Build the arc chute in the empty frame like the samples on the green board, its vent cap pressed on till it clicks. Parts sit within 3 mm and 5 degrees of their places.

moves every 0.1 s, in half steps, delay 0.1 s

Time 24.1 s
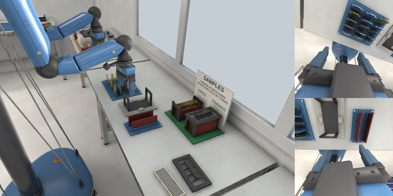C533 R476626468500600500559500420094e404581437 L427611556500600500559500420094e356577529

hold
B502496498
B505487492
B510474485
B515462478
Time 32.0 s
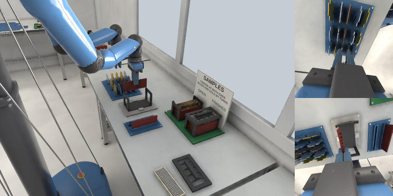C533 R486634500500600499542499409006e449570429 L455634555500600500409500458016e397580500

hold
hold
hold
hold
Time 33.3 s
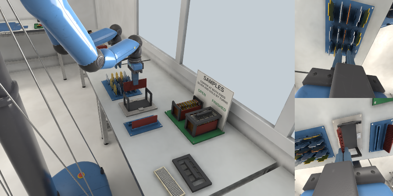C533 R486635500500600499542499409006e449570429 L455634554500600500409500458016e397580500

R500512500
R500512500
R500512500502500500500
R500520500
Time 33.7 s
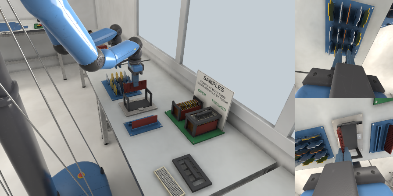C533 R486637500500600499542499409006e449569430 L455634554500600500409500458016e397580500

R500530500
R500542500
R500552500
R498554500
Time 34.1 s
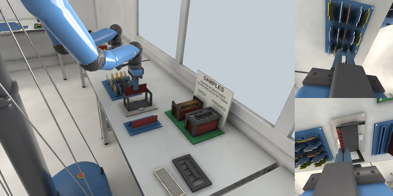C533 R486645500500600500542500409006e450568431 L455634554500600500409500458016e397580500

R500548500
R500536500
R500522500
hold
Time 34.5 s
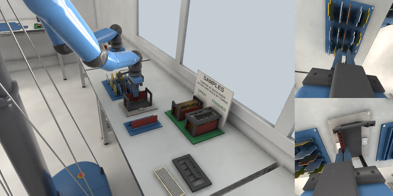C533 R486654500500600500542500409006e451567434 L455634554500600500409500458016e397580500

hold
hold
R498500500500500500518
hold
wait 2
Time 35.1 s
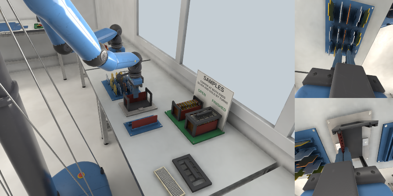C533 R486656500500600500542500409006e451566434 L455634554500600500409500458016e397580500

hold
hold
R502492500
R502476500
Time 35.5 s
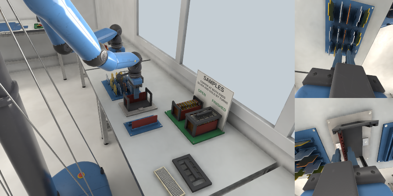C533 R486656500500600500542500409024e451566434 L455634554500600500409500458016e397580500

R503456495
R505436487
R510440463
R518466430
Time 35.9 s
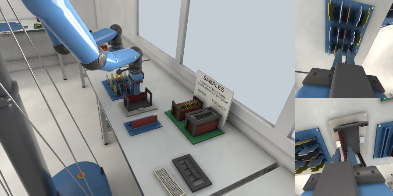C533 R486647499500600500542500409024e450569430 L455634555500600500409500458016e397580500

R523488407
R527498399
R527502399
R525504399
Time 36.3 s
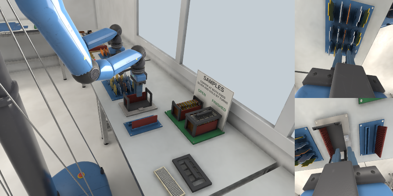C533 R492642478500600501542500409024e445578411 L455634554500600500409500458016e397580500

R525504401
R525502401
R523512409
R521532421
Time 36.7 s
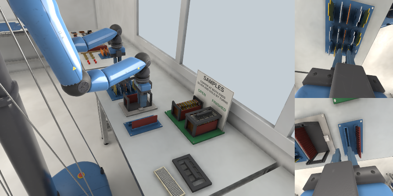C533 R497642459500600501542501409024e441580402 L455634554500600500409500458016e397580500

R516548444
R508558473
R502554492
R500540500
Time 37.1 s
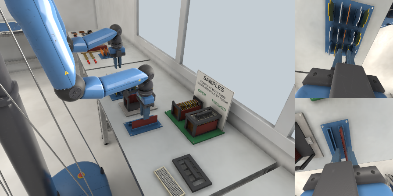C533 R500652446500600500542500409024e438581397 L455634554500600500409500458016e397580500

R500522502
hold
hold
hold
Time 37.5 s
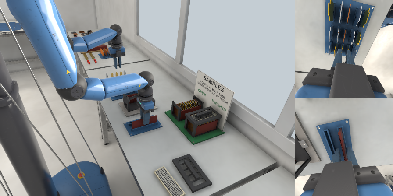C533 R500658446500600500542500409024e439581398 L455634554500600500409500458016e397580500

R500500500500498500476
hold
R500500500500500500500
hold
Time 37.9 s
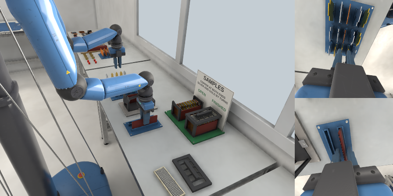C533 R500658446500600500543500410024e439581398 L455634554500600500409500458016e397580500

hold
hold
hold
hold
R500492500
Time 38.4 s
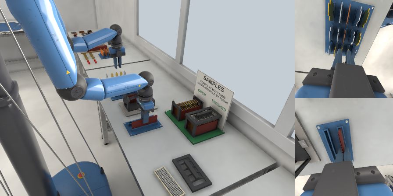C533 R500658446500600500542500409006e439581398 L455634554500600500409500458016e397580500

R500476500
R500452500
R500426500
R498412512
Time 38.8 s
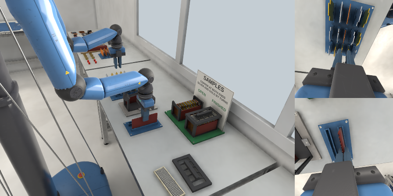C533 R500653446500600500542500409006e438581397 L455634554500600500409500458016e397580500

R494412531
R491430555
R485458581
R483482594
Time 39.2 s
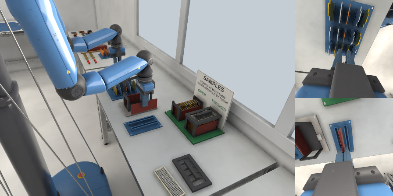C533 R499635453500600500542500409006e439581399 L455634554500600500409500458016e397580500

R482496598
R482500598
R483498594
R486502577
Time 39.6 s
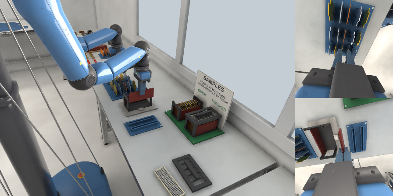C533 R495633474500600499542499409006e445577411 L455634554500600500409500458016e397580500

R490508549
R495510524
R498506508
hold
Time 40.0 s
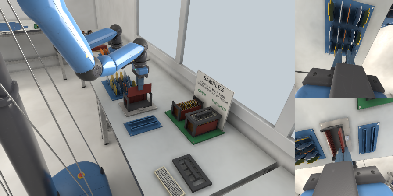C533 R493634486500600500542500409006e448574420 L455634555500600500409500458016e397580500

hold
hold
R500502498
R500504498
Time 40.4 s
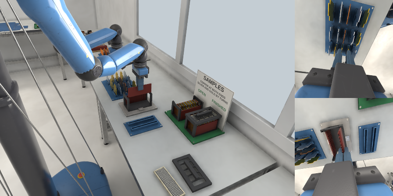C533 R493634486500600500542500409006e448574420 L455634554500600500409500458016e397580500

R500508500
R500512500
R498512500
R500514500
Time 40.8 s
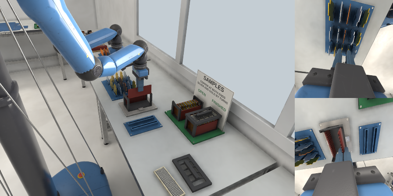C533 R493637486500600500542500409006e448574420 L455634554500600500409500458016e397580500

R500520500
R500528500
R500542500
R500552500
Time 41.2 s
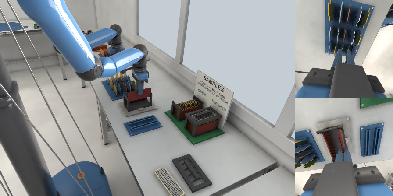C533 R493642486500600500542500409006e448574420 L455634554500600500409500458016e397580500

R500554500
R500550500
R500536500
R500520500
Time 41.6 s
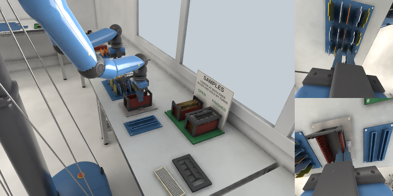C533 R493654486500600500542500409006e450573422 L455634554500600500409500458016e397580500

R500508500
hold
hold
R500498500500500500514
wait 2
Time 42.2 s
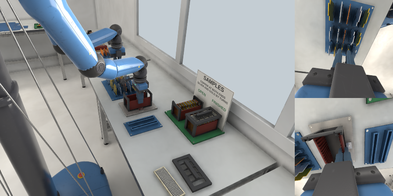C533 R493656486500600500542500409006e450572423 L455634554500600500409500458016e397580500

hold
hold
hold
R498498498 L500500498
R498482498 L505504485
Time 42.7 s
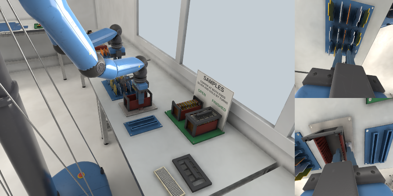C533 R493656486500600500542500409020e450572423 L455634554500600500409500458016e397580500

R500464498 L515508468
R502444490500504500500 L526514444
R505436475500510500500 L537520422
R514456444500520500500 L543524413
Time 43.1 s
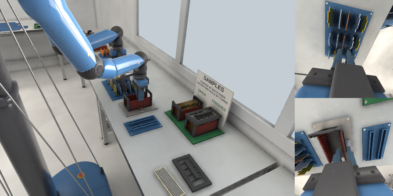C533 R493648485500600500541500409020e449574420 L458636548500600500409499458016e396581497

R522486415500530500500 L540530416500498498500
R525504399500534500500 L527542440
R527508397498536502500 L515552468
R527508399498538502500 L506544489
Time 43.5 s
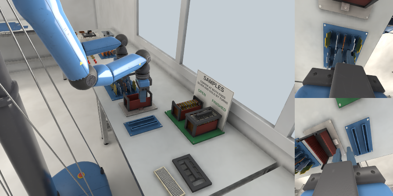C533 R498643466500600501519500402020e444579405 L466645530500600500409500458016e396581493

R527508399500538500500 L500530498
R527508397500536498500 L500514502
R527508397498536500500
R527506397498536500500
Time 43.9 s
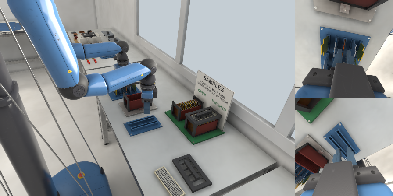C533 R503645447500600501494501400020e439581398 L467651530500600500409500457016e396581493

R527506397498536500500
R525508397498536500500
R527508399498538500500
R527508399498538500500
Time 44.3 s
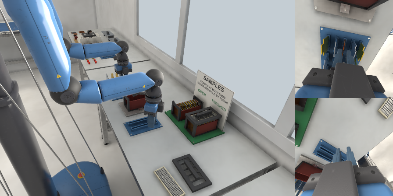C533 R509646424500600500467500406020e436582392 L467651529500600500409500457016e396581493

R529508398498536500500
R529508398498536500500
R529508398500536498500
R527508397500536498500
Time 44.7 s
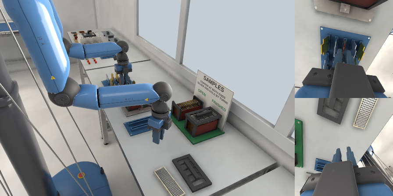C533 R515648401499600500442500419020e436582390 L467651530500600500409500457016e396581493

R527508397498536500500
R528506402498536500500
R527506408498534500500
R520504431498524500500
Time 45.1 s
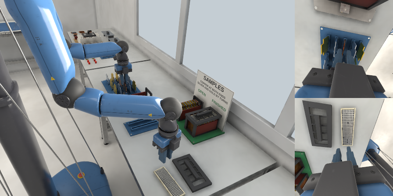C533 R520650379500600501422501438020e441581387 L467651530500600500409500457016e396581493

R513502456498516500500
R506500479
hold
hold
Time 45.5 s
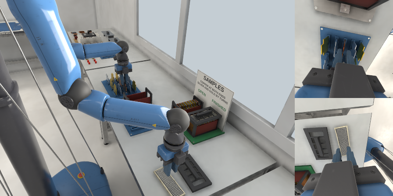C533 R523651368500600500414500449020e446580385 L467651529500600500409500457016e396581493

hold
hold
L500500498500500500484
hold
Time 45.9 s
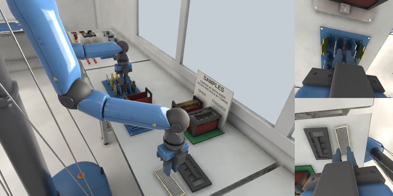C533 R523651368500600500414500449020e446580385 L467651530500600500409500457016e396581493

hold
hold
hold
R500500500
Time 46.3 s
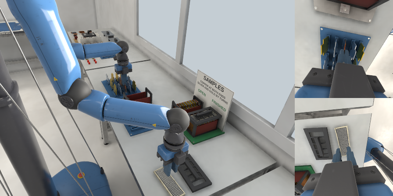C533 R523651368500600500414500449020e446580385 L467651529500600500409500457002e396581493

L500496500
L500484500
L500466500
L500440500
L505418497
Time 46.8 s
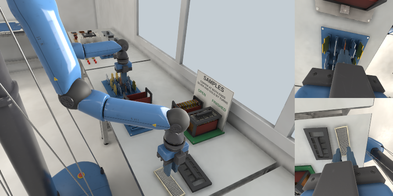C533 R523651368500600500414500449020e446580385 L467647529501600500409501457002e395581493

L524416484500502502500
L545428470
L566456458
L580482451
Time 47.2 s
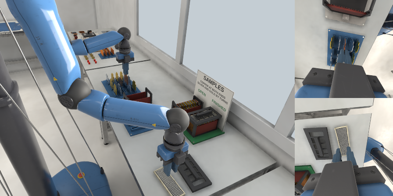C533 R523651368500600500414500449020e446580385 L472630526500600500409500458002e399580494

L583494446
L583498444
L576500438
L569500435
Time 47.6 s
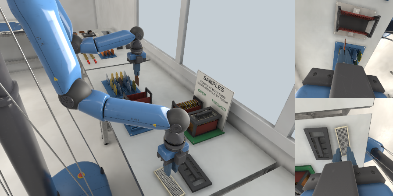C533 R524651368500600500414500449020e446580385 L489628515499600500409499458002e413577494

L552504435
L536512444
L517522467
L504524489
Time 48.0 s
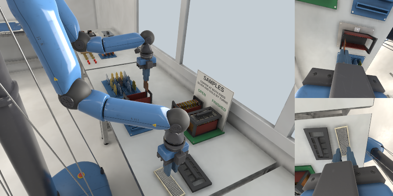C533 R523651368500600500414500449020e446580385 L502630500500600500409500458002e423573491

L498516498
L498506500
hold
R500500500
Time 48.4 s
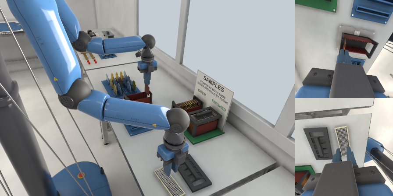C533 R523651368500600500414500449020e446580385 L502633499500600500409500458002e423573491

hold
L500502500
L500506500
L500510500
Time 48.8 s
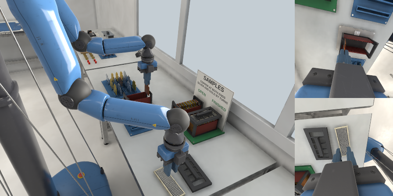C533 R523651368500600500414500449020e446580385 L502634499500600500409500458002e423573491

L498514500
L498522500
L496530497
L498540500
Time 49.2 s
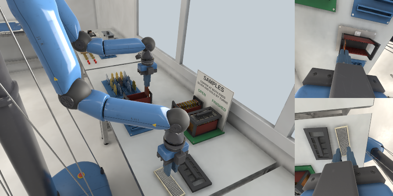C533 R523651368500600500414500449020e446580385 L502637499500600500409500458002e423573491

L498546500
L498540500500500500500
L498530500
L498516500
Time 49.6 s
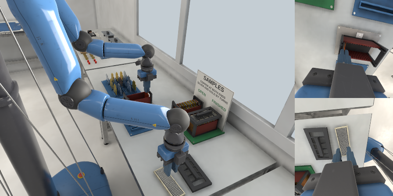C533 R524651368500600500414500449020e446580385 L502647499500600500409500458002e424572491

hold
hold
L498498500500500500510
L498498500500500500508
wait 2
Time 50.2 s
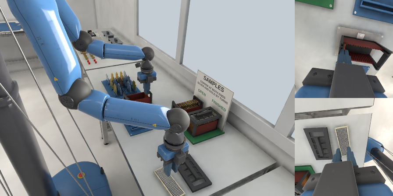C533 R524651368500600500414500449020e446580385 L502649499501600500409501458002e424572491

hold
hold
L502498500
L502484500
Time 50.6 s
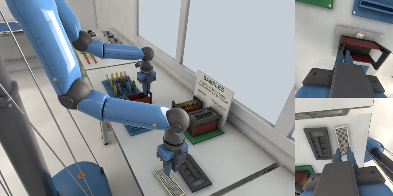C533 R523651368500600500414500449020e446580385 L501648499500600500409500458009e424572491

L500466502
L485462513
L469468530
L449484551
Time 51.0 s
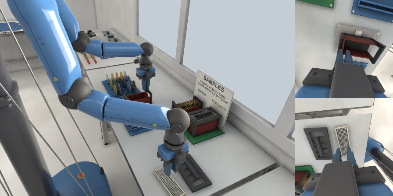C533 R524651368500600500414500449020e446580385 L499642501500600500409500458009e421574491

L433498568
L425504576
L425504576
L425502574
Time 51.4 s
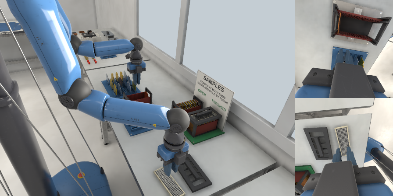C533 R523651368500600500414500449020e446580385 L485642516501600500409500458009e409578494

L427502575
L427504577
L429504577
L437502579
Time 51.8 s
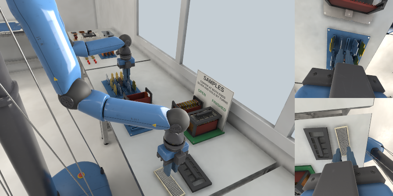C533 R523651368500600500414500449020e446580385 L469642532501600500409500458009e399580495

L449504577
L466522556
L483538533
L495538515
